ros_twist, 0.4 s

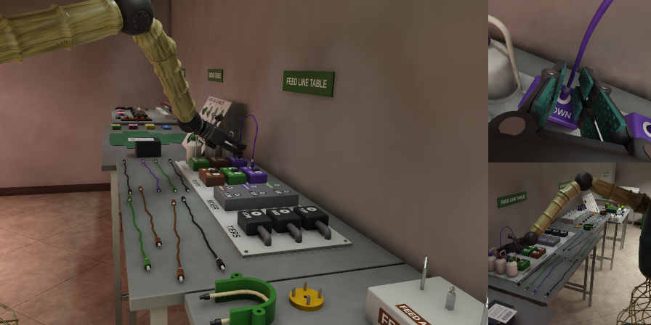R 1039 22 86, 87 -11 -49, -12 -99 0, 20. Camera 215 -1279 378, 54 82 -22, 84 -54 4

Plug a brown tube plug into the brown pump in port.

twist: {linear: {x: -0.160, y: 0.012, z: 0.086}, angular: {x: 0.00, y: 0.06, z: 0.07}}
gripper: {position: 0.020}
